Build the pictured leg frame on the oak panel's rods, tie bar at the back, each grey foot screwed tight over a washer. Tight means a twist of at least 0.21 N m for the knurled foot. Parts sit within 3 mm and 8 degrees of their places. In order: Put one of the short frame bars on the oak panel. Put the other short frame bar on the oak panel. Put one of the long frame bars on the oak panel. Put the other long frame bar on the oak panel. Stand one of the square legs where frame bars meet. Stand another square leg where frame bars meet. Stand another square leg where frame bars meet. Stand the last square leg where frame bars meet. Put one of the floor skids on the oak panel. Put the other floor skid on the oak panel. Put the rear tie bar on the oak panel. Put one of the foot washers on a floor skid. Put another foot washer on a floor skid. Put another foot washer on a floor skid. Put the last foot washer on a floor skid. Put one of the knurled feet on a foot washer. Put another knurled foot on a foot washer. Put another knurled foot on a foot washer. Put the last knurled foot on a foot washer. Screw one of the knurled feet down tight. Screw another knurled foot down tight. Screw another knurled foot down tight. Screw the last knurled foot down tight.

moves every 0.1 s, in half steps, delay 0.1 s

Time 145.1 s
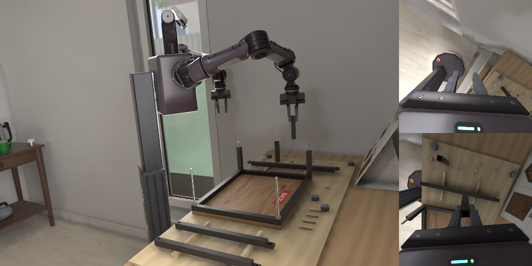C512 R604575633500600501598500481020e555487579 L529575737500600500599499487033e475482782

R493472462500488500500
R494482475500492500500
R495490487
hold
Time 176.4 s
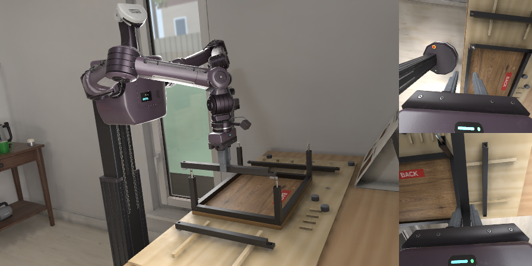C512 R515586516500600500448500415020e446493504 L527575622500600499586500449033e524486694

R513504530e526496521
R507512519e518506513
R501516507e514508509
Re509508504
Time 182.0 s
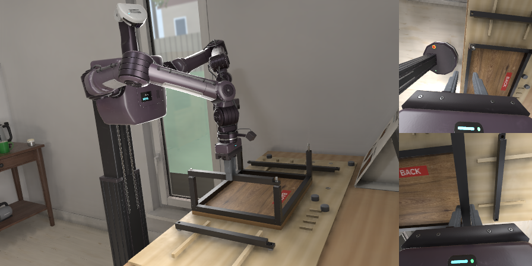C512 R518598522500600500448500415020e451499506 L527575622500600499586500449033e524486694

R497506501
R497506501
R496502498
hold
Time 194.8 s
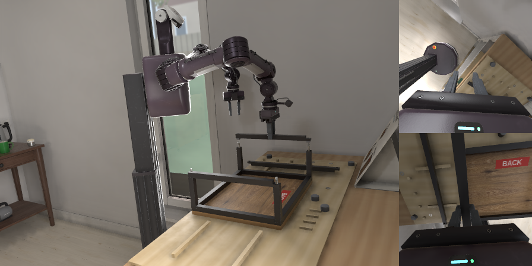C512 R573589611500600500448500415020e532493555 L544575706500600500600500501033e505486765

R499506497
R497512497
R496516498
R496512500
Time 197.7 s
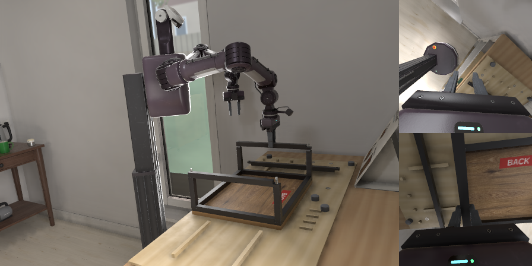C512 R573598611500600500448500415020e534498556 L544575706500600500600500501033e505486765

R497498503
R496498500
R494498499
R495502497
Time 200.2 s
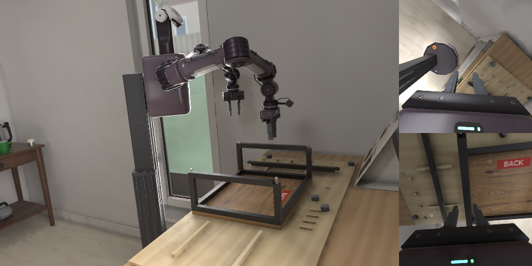C512 R575587614500600500448500415034e534492558 L544575706500600500600500501033e505486765

R543524540
R546550543
R549568547
R547576546
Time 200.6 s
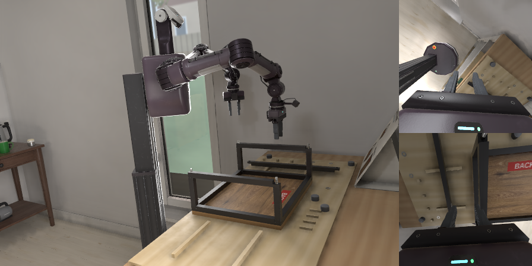C512 R585595623500600500448500415042e541499573 L544575706500600500600500501033e506486765

R544576542
R539572535
R532568530
R523558522501498498500
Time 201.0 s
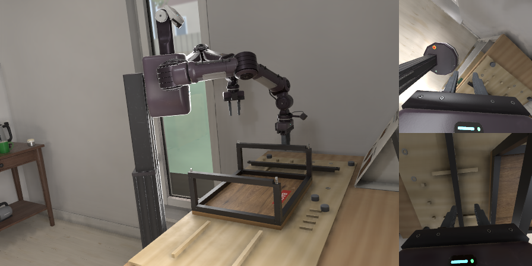C512 R595611632499600500448500415042e544511589 L544575706500600500600500501033e505486765

R515548511
R508538506
R502528501
hold
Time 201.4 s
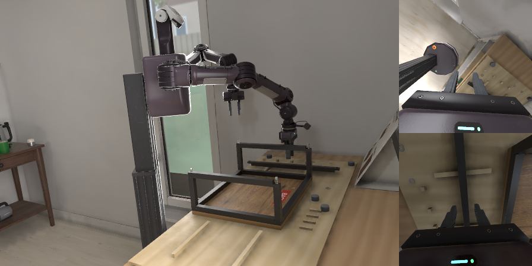C512 R599622635500600500449500414042e544518597 L544575706500600500600500501033e505486765

R496502498
hold
hold
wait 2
R497498497
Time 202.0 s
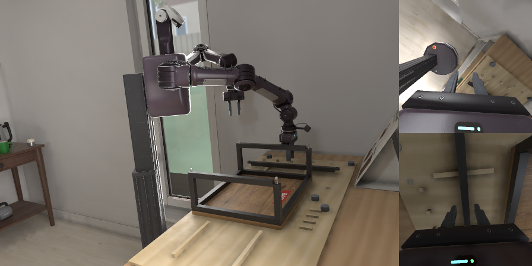C512 R599623635500600500449500414042e544518597 L544575706500600500600500501033e505486765

hold
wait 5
R497508497
R497518497
R495522497
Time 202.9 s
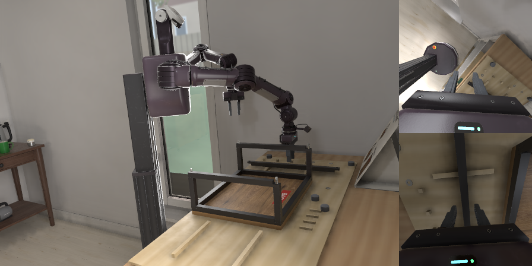C512 R599625635500600500449500414042e543520598 L544575706500600500600500501033e505486765

R495524497500502500500
R496526498
R496524498
R496518498
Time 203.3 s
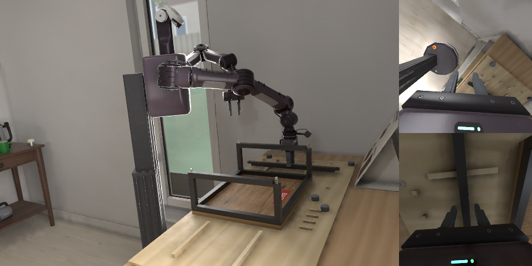C512 R599631635500600500448500415042e542524600 L544575706500600500600500501033e505486765

R497514497
hold
hold
hold
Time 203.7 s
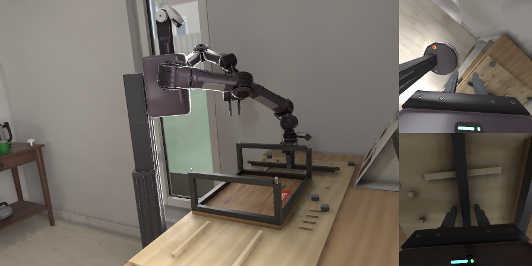C512 R599633635500600500448500415042e542526602 L544575706500600500600500501033e505486765

R495498496500500500460
R495498497500500500460
R495498497500500500460
hold
R497498497500500500464
hold
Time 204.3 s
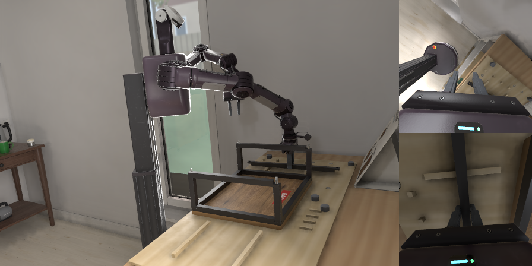C512 R599633635500600500448500415020e542526602 L544575706500600500600500501033e505486765

hold
R495498497
hold
hold
hold
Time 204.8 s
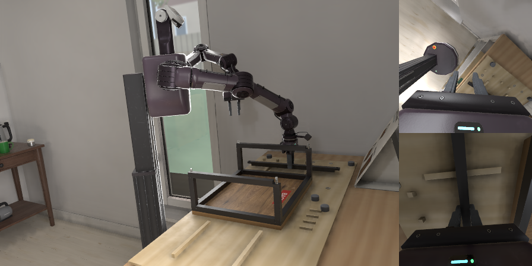C512 R599633635500600500448500415020e542526602 L544575706500600500600500501033e505486765

hold
R493498497
hold
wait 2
R495480497
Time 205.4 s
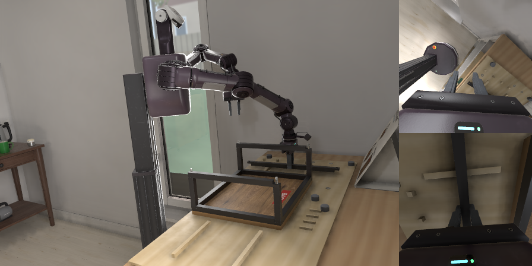C512 R599633635500600500448500415020e542526601 L544575706500600500600500501033e505486765

R495462497
R497440497
R497424497
R495406496
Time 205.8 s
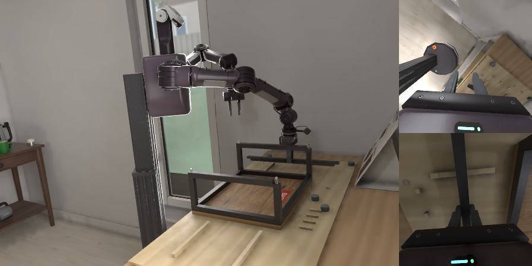C512 R599621635500600500448500415020e544518596 L544575706500600500600500501033e505486765

R494394493500502500500
R493392486500506500500
R492396474500512500500
R489408457500520500500
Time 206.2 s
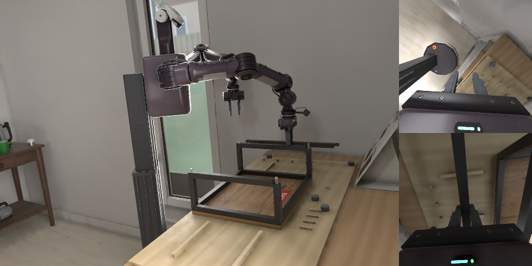C512 R598599632501600500444500417020e544504586 L544575706500600500600500501033e505486765

R486424440502528501500e488456444
R481444423502538501500e484456440
R479462411499544502500e478470433
R476480403499546502500e476490427
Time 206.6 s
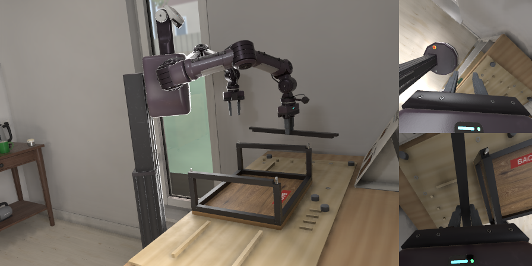C512 R595586617500600500423500436020e540495571 L544575706500600500600500501033e505486765

R477490401500548500500e473492430
R477496401500548500500e468488435
R477500401500548500500e467496438
R476500403500548500500e466506440
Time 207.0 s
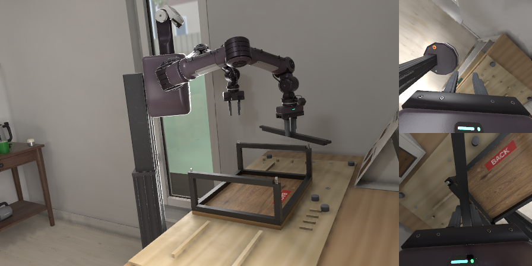C512 R590586595500600500405500468020e532493554 L544575706500600500600500501033e505486765

R475500402500548500500e463512441
R476498403500548500500e463510447
R477500401500548500500e464508455
R476500403499548502500
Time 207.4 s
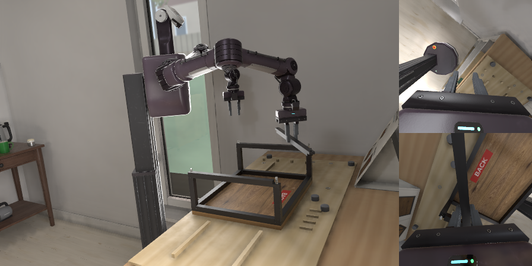C512 R586586573500600500400500506020e522495541 L544575705500600500600500501033e505486765

R477502406500546500500
R479504413500542500500
R481506423500538500500
R484508440498532499500
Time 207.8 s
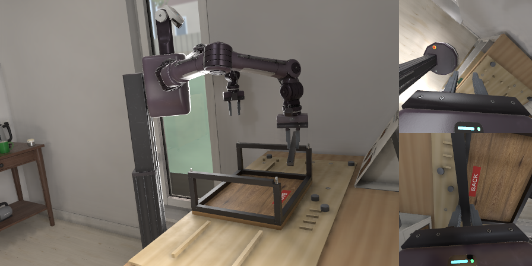C512 R581588553500600501408500538020e513498532 L544575705500600500600500501033e505486765

R486510454497524501500
R490508469500516500500
R495508482500510500500
R496502494
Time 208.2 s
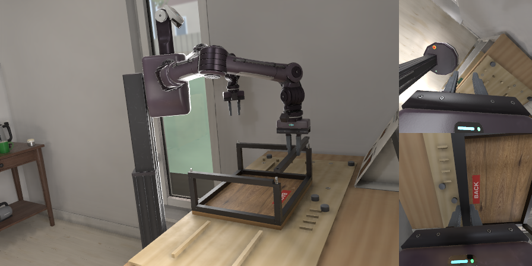C512 R580591545500600500414500551020e510500530 L544575705500600500600500501033e506486765

R497498501500502500500
hold
hold
hold
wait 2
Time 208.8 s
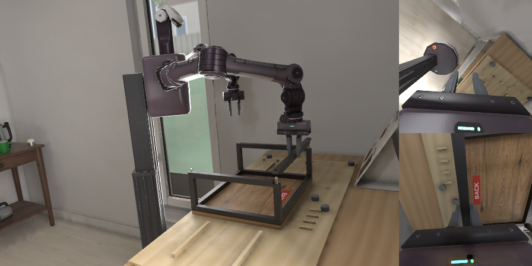C512 R580591545500600500414499552020e510500530 L544575705500600500600500501033e505486765

R499496506
hold
hold
hold
hold
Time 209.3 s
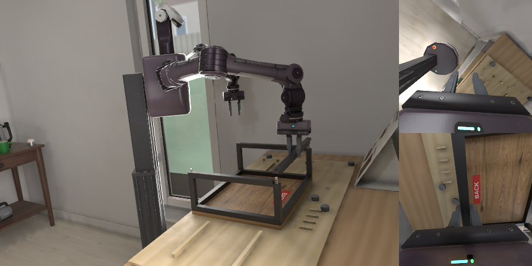C512 R580591546499600500414499552020e511500530 L544575705500600500600500501033e505486765

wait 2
R497508501
R497520501
R497522501
R499518502
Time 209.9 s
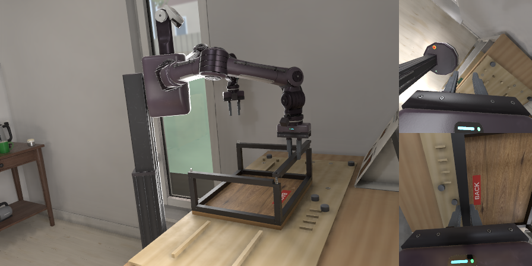C512 R580595546499600500414499552020e511502530 L544575705500600500600500501033e505486765

R497510501
R496504500
R495500502
hold
